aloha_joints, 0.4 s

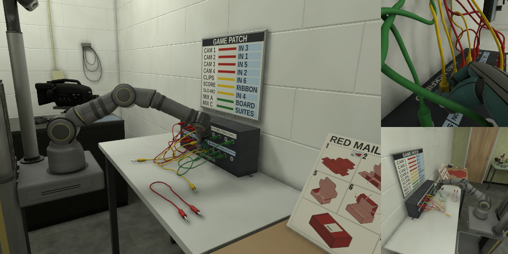R joints 17 56 -15 60 -116 -65 15, 644 -141 70, 66 -9 -75, -7 98 -18, 0, tips 19 40 100, 14 54 106, 6 38 53. Torso joints 534. Base. Camera -20 -1065 459, 50 83 -24, 86 -51 1
[0.296, 0.973, -0.269, 1.051, -2.027, -1.142, 0.261, 0.00, 0.019, 0.040, 0.100, 0.014, 0.054, 0.106, 0.006, 0.038, 0.053, 0.534, 0.000, 0.000, 0.000]

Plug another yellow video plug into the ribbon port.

[0.296, 0.996, -0.269, 0.997, -2.022, -1.143, 0.286, 0.00, 0.020, 0.069, 0.077, 0.025, 0.005, 0.068, 0.006, 0.038, 0.053, 0.535, 0.000, 0.000, 0.000]
